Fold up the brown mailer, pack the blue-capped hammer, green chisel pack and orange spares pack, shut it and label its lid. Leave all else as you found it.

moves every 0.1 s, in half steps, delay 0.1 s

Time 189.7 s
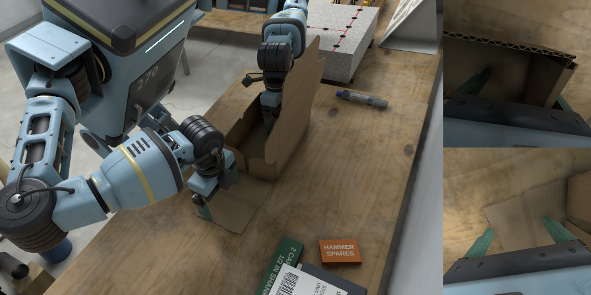C545 R479661366504600506555493583104e410602323 L523664433506600497556499583108e541607508

R512506469500490500500
R510514479
R506520494
R504516502
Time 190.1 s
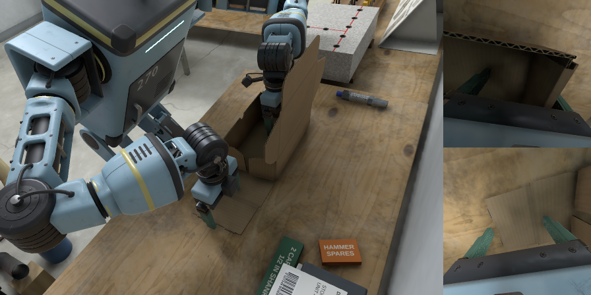C545 R480663362504600506551493586104e410603323 L523664433506600497556499583108e541607508

R504510502
R506506504
R507506509
R507498509
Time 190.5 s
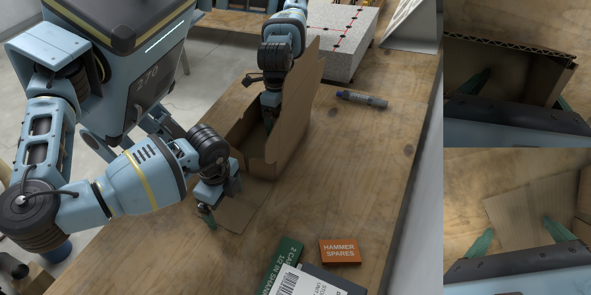C545 R481664363503600505552494585105e411604323 L523664433506600497556499583108e541607508

R506494504
R498494494
R497500490
R498508494
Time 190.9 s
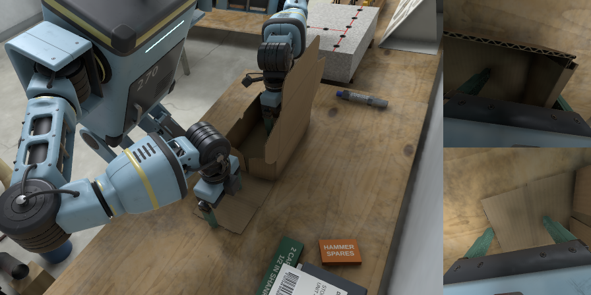C545 R481663363504600506551493586104e410603323 L523664433506600497556499583108e541607508

R500512498
R504508502
R506506506
R506502506
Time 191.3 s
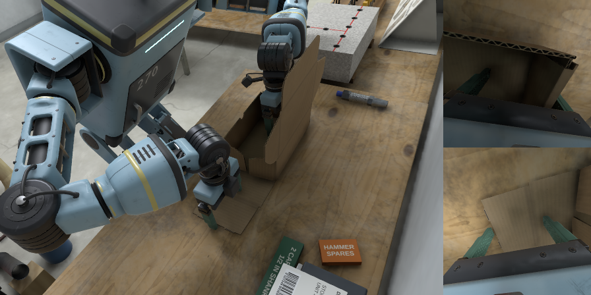C545 R481664363503600505552494585105e411604323 L523664433506600497556499583108e541607508

R506494506
R504474504508500497500
R506456504515500491500
R509444513519498487500
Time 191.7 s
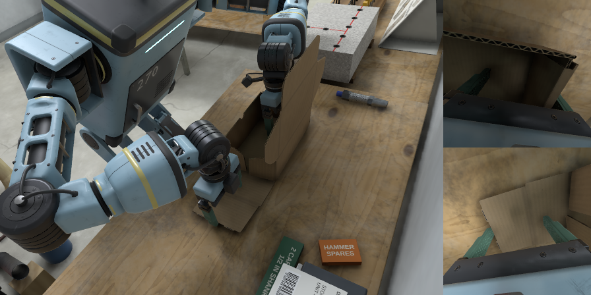C545 R481660364505599509551490585105e411603323 L523664433506600497556499583108e541607508

R516438523519498487500e486478495
R525440540523500486500e500482498
R534444553525500484500
R539446563531498482500
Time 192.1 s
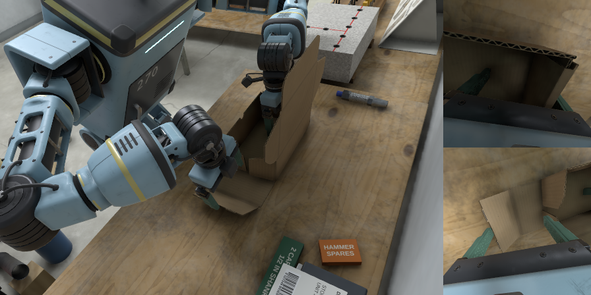C545 R485645370515596524550472582106e408599322 L523664433507600497556499583108e541607508

R545450570536498479500
R544450572538500477500
R543450568538500475500
R536476555538500477500
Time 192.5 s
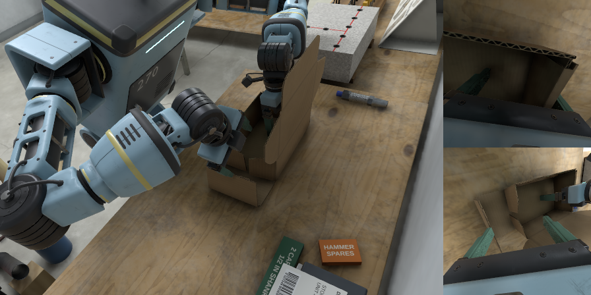C545 R494634385528584547543445572104e411600323 L523664433506600497556499583108e541607508

R527510538534500481500
R515538517523500486500e478528502
R504552502513500491500
R499538492
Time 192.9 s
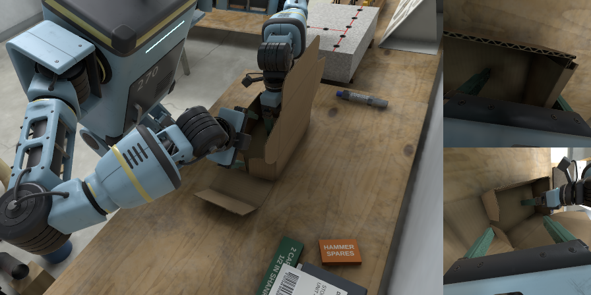C545 R497640391537570561536429560104e408607323 L523664433506600497556499583108e541607508

R491516483
R477500458
R461496435
R458510428
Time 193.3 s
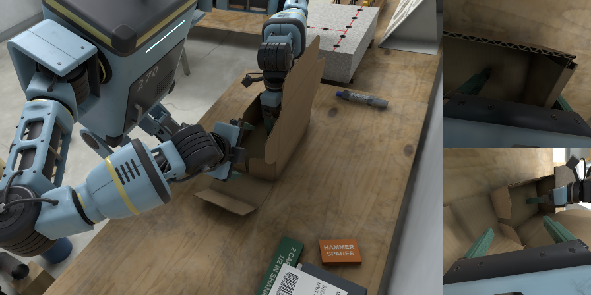C545 R492641382537570561536428560104e399606323 L523664433506600497556499583108e541607508

R465534439
R483556467
R500562494
R516538521
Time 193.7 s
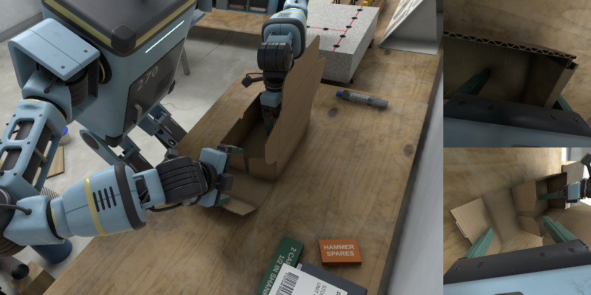C545 R488651375537570562535428560104e392607323 L523664433506600497556499583108e541607508

R525504538e534506499
R525472538502500498500
R518452525504500498500
R516446525508500497500
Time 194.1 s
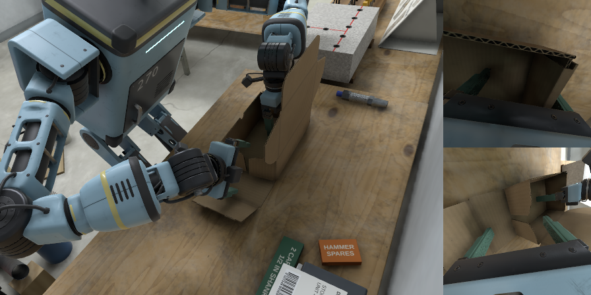C545 R492647382537569562535427559104e398607323 L523664433506600497556499583108e541607508

R521450534511500493500
R525460538513500493500
R525472538513500493500
R524482532508500495500
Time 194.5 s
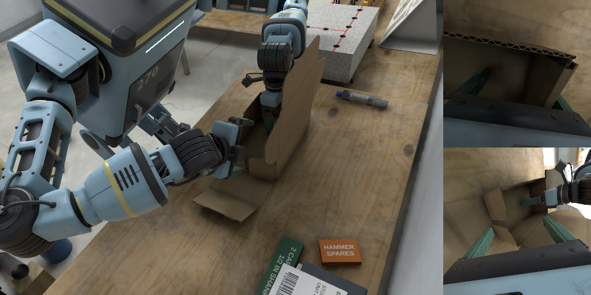C545 R497638390541561568531421553104e403608323 L523664433506600497556499583108e541607508

R516490523506500496500
R509496511
hold
R502502498
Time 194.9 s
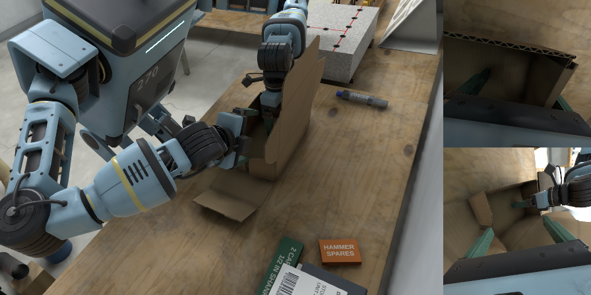C545 R499636394542559569530419550104e405609324 L523664433506600497556499583108e541607508

hold
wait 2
R477508460483500511500
R454516420466500519500
R447524410460500525500e471458492
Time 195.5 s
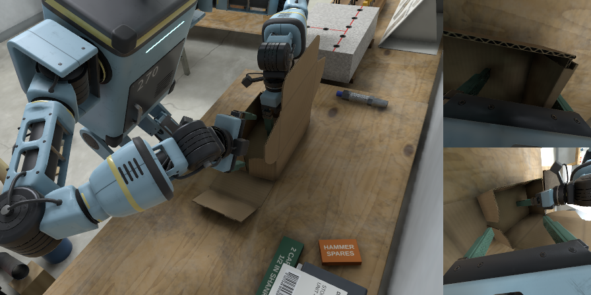C545 R494638385537570561535428560104e402605323 L523664433506600497556499583108e541607508

R452534418458500527500e486466495
R459542429456500529500e500478496
R463548437456500529500
R467556441454500528500
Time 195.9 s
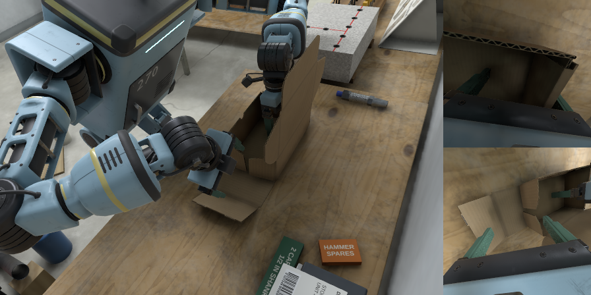C545 R485646369521591535547459578104e401600322 L523664433506600497556499583108e541607508

R470562447456500529500
R481572464464500523500
R493576481473500518500
R498560494483500511500
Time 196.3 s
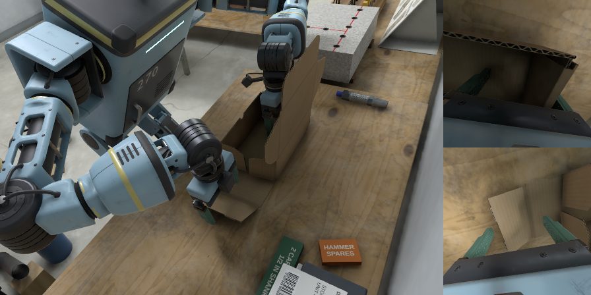C545 R480660362505600509551490585104e408603323 L523664433506600497556499583108e541607508

R500538500
R500518500
hold
hold
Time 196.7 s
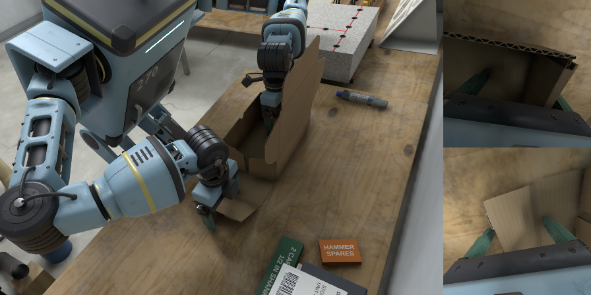C545 R480664362503600505551495586104e410605323 L523664433506600497556499583109e541607508

R507492511504498498500
R515476519506498496500e510488499
R516472521506500496500
R515476519508500497500
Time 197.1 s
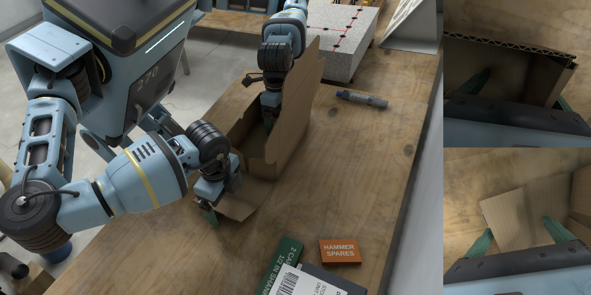C545 R482660365504600507551492586104e412603323 L523664433506600497556499583109e541607508

R514466521515498491500
R518452525521500488500
R523442534525500486500
R527440542527500484500
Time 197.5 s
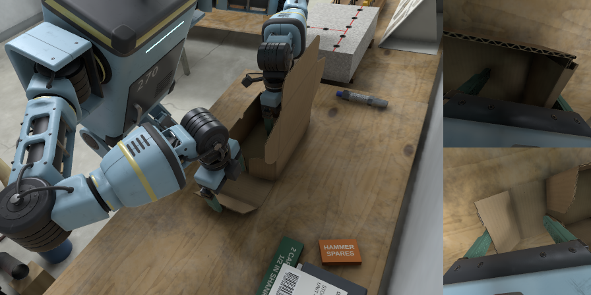C545 R485652370511598518550479584104e411602323 L523664433506600497556499583108e541607508

R528438546529500482500
R532434551532500480500
R538436557534500481500
R539446561536500479500e510504503
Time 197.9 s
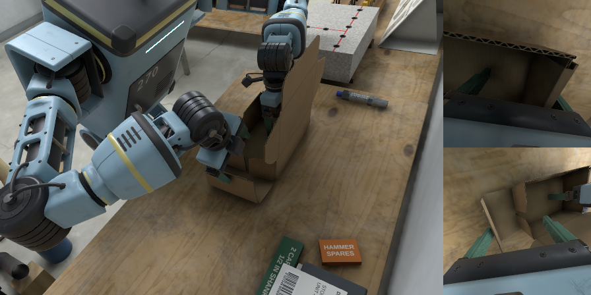C545 R492636383525587542544451575104e411602323 L523664433506600497556499583108e541607508

R534478553536498479500
R525512538532498480500
R515540519523500488500
R506552504513502493500
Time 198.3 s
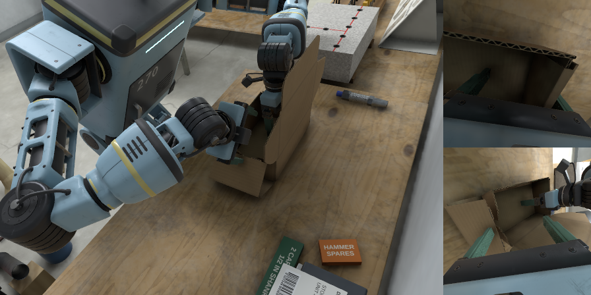C545 R498637391535572560536430562104e410607324 L523664433506600497556499583108e541607508

R498540494
R491518483502500498500
R477500458
R463496435
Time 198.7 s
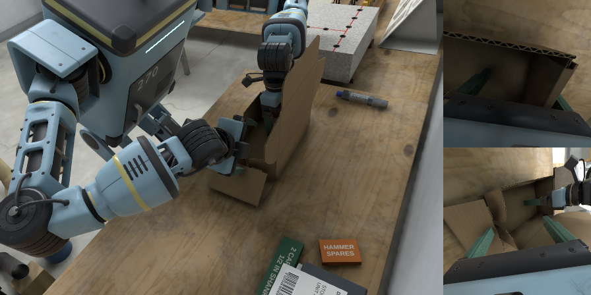C545 R495641387537570562535428560104e404608323 L523664433506600497556499583109e541607508

R459512429
R465534437
R483554465
R500562494e498510502
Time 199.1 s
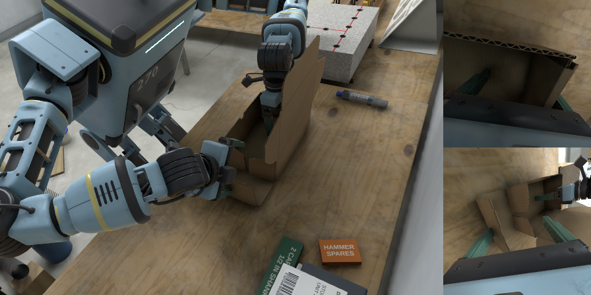C545 R488647375537569562535428560104e392607323 L523664433506600497556499583108e541607508

R516540521
R525504538
R523470538502500500500
R521452538506500496500
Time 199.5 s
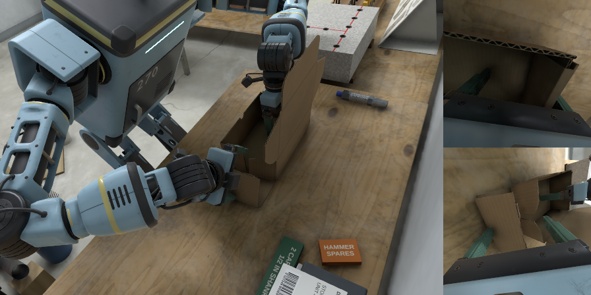C545 R491650380536570561536429561105e398609323 L523664433506600497556499583108e541607508

R521446536510500495500
R526448546515498491500
R529458544517500491500
R527470542515500491500
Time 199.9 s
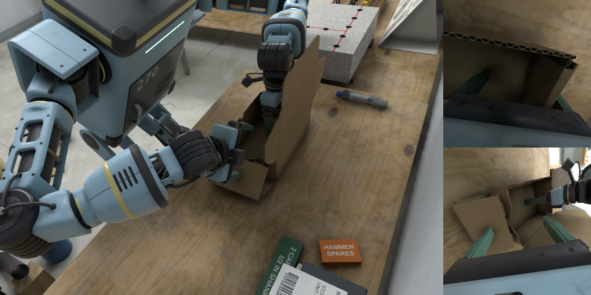C545 R496639389539564566533423555104e403609323 L523664433506600497556499583109e541607508

R521482534511500493500
R516490525506500496500
R511496513504500498500
hold
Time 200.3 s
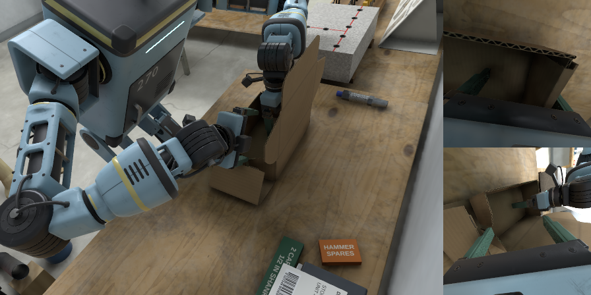C545 R499636395541559569530420551104e407611324 L523664433506600497556499583109e541607508

hold
hold
hold
hold
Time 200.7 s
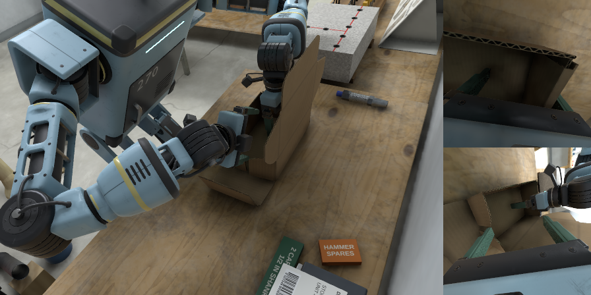C545 R499636394541559570530419551104e407611324 L523664433506600497556499583108e541607508

R500502496
hold
R500502498
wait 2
R479490462485500509481
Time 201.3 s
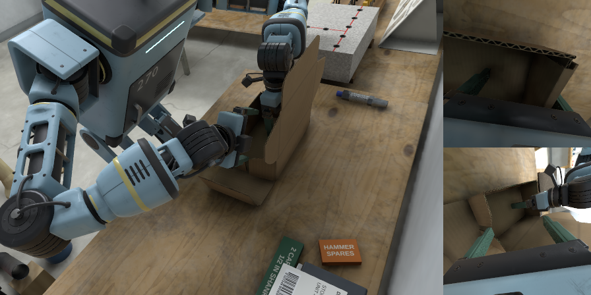C545 R499636394541559570530419551104e406611324 L523664433506600497556499583108e541607508

R456480424468500520463e473448488
R447484408462500523500e465444487
R445502405462500523461e470456494
R445524405462500525500
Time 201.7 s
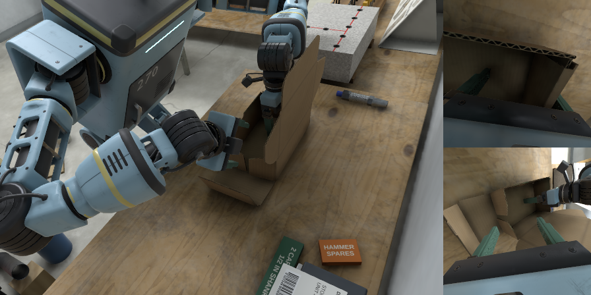C545 R491633381534575557538434565073e401603322 L523664433506600497556499583108e541607508

R449542410462500525479
R467556441471500518500
R488560473483500511493
R502562498492500505500
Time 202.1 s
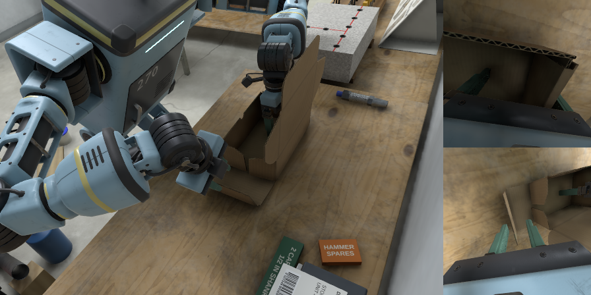C545 R481642364520592534546460579031e397600322 L523664433506600497556499583108e541607508

R509556511498500502484
R509536511
hold
hold
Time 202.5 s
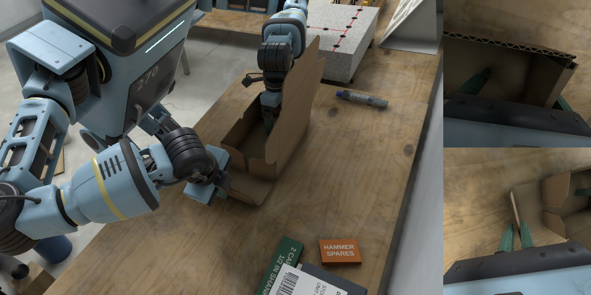C545 R482652366519593533547462580014e399603322 L523664433506600497556499583108e541607508

R500502498500500500486
hold
hold
hold
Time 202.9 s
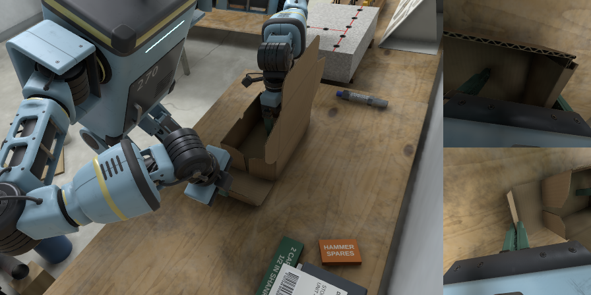C545 R482652366519593533547462580002e399603322 L523664433506600497556499583109e541607508

R502498500498500502500
R506484506487500509500
R509468515473500518500e568482499
R516456525462498523500
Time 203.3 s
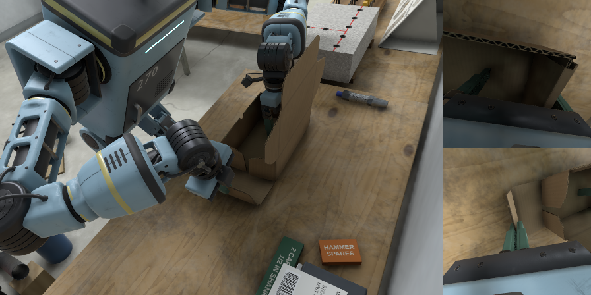C545 R483648367513597522549474583002e406601322 L523664433506600497556499583109e541607508

R523450536458498527500
R529452544456500527500e647458538
R532458551456500527500e644436552
R534468555458498527500e637420569
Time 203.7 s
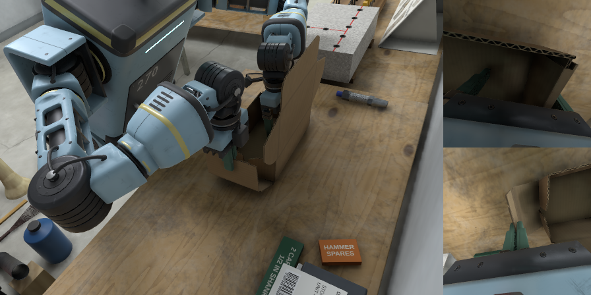C545 R488638376492599487551515585002e437592330 L523664433506600497556499583109e541607508

R534476555460498525500e624424582
R525486540475498516500e577442562
R511496517492498505513e528466528
R496504494506500494500e485478491
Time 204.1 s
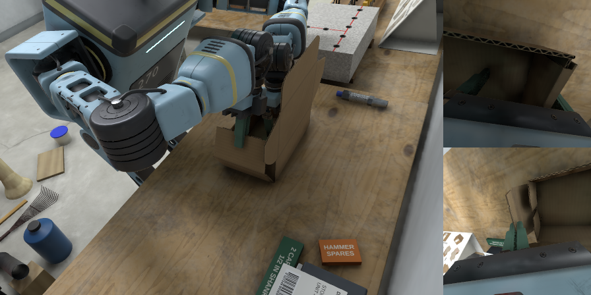C545 R493634384479592466547540579010e454579343 L523664433506600497556499583109e541606508

R488510479515500489526e455488464
R481514462527498482500e417504439
R476520454540498477527e384526425
R477528460548500474500e371542430
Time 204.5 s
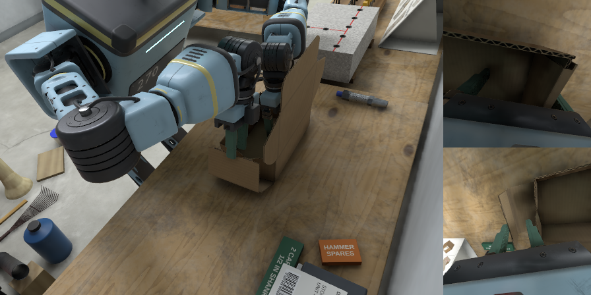C545 R489637377491598485550518585050e438580331 L523664433506600497556499583109e541607508

R488528475551500470524e374546446
R493526483551500468500e379546462
R497524488551500468519
R499522492553500470500
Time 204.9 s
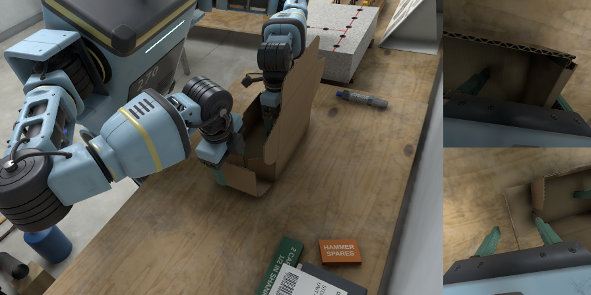C545 R487642373514596523549473583088e411590322 L523664433506600497556499583109e541607508

R500522496553500470516
R502518498551500470500
R502516498546500472500
R502510496529500482500
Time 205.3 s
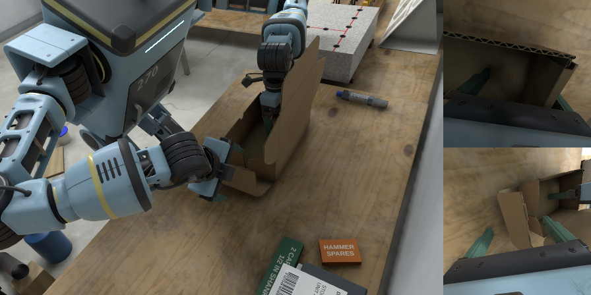C545 R486646373533576556538435566104e394597322 L523664433506600497556499583109e541607508

R502504496511500493500
hold
hold
R500502500
hold
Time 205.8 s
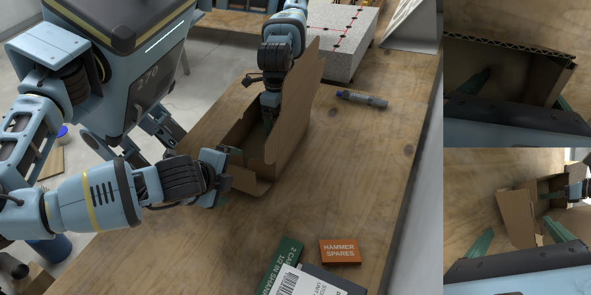C545 R486647372535572560536431562104e392598322 L523664433506600497556499583109e541607508

hold
hold
R509520511504500498500
R516536525506500496500
